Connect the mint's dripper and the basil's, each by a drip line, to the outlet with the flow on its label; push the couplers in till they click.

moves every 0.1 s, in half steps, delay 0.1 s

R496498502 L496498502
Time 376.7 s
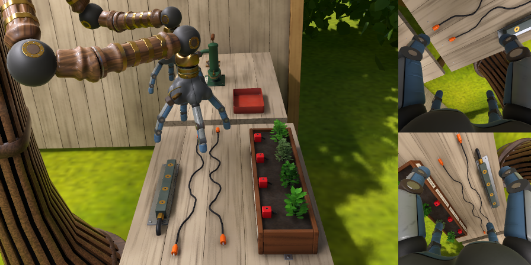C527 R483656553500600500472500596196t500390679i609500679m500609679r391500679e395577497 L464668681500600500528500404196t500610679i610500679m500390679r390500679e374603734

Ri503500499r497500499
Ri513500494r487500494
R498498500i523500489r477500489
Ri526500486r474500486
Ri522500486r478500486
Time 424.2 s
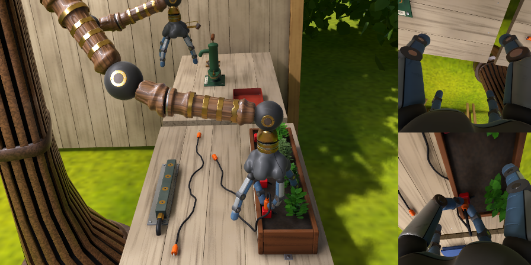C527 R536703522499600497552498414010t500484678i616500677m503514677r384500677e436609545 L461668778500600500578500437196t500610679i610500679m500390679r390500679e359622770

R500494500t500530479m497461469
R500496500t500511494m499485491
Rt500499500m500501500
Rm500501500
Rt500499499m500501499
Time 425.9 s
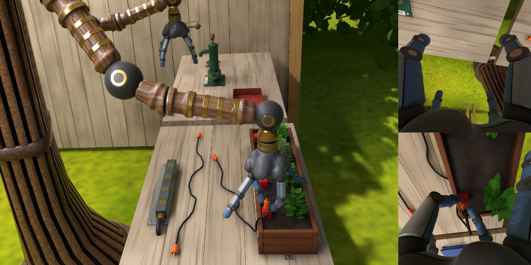C527 R536701522499600497552497414029t500476679i645500658m500524678r355500658e436610545 L461668778500600500578500437196t500610679i610500679m500390679r390500679e359622770

R498416500
R497398506e496492480
R494388519e496492482
R485402539500496502500e495500494
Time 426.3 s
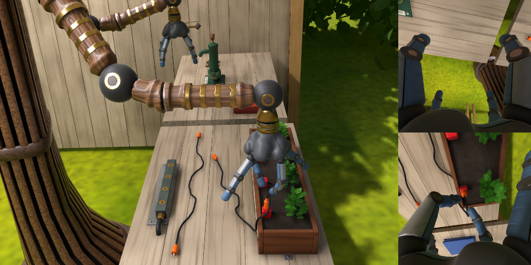C527 R536679523500600496551497414030t500476679i646500658m500525679r354500658e432610541 L461668777500600500578500437196t500610679i610500679m500390679r390500679e359622770

R477444578500486502500e487516513
R469484607502474502500
R468510617502464502500
R466524617502456502500
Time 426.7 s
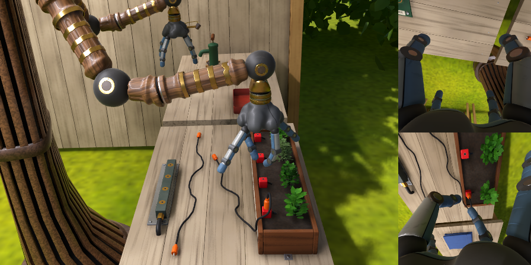C527 R531672540501600497563497423030t500476679i646500658m500525679r354500658e426617547 L461668778500600500578500437196t500610679i610500679m500390679r390500679e359622770

R466528617502450502500e479528532
R466526615502448502500e482522528
R466526615502446502500e486520527
R468526615502446502500e490518527
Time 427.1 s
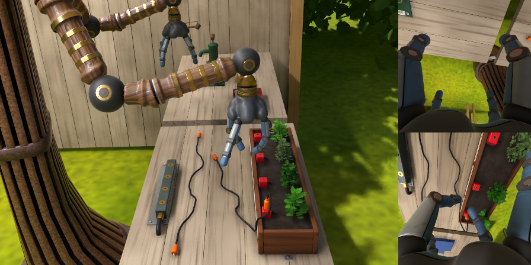C527 R524678567501600497588498452030t500476679i646500658m500525679r354500658e420623554 L461668778500600500578500437196t500610679i610500679m500390679r390500679e359622770

R468526613504446502500e494514527
R468526615504446502500e496510526
R468526615502448502500e502508526
R468526613502454502500e506506526
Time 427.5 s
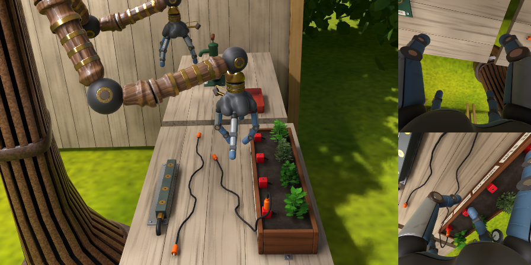C527 R518684593501600499600499493030t500476679i646500658m500525679r354500658e419626560 L461668778500600500578500437196t500610679i610500679m500390679r390500679e359622770

R466526611502460502500e510506527
R467528607502466500500e513504529
R472530597502476500500
R478532574502486500500
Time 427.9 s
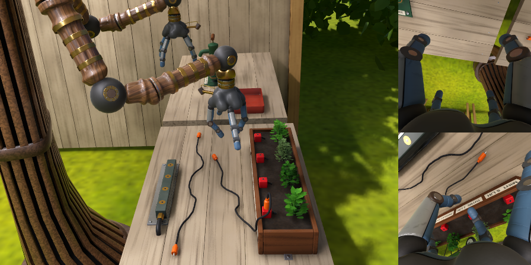C527 R511691617500600499597500523030t500476679i646500658m500525679r354500658e420628566 L461668778500600500578500437196t500610679i610500679m500390679r390500679e359622770

R486536545
R492530521
R494516505
hold
